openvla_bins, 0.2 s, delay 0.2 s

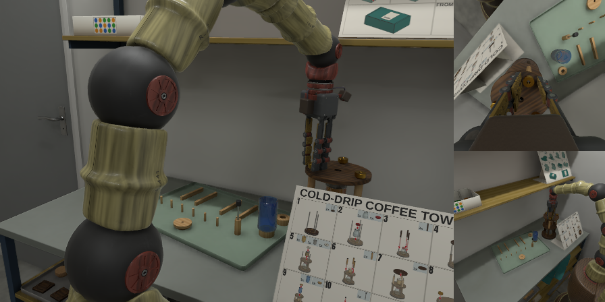R 227 24 940, -2 96 29, -43 -27 86, 37. Base. Camera 1397, 2 -96 -28

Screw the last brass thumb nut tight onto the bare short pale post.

128 128 128 128 128 128 72 128 128 128
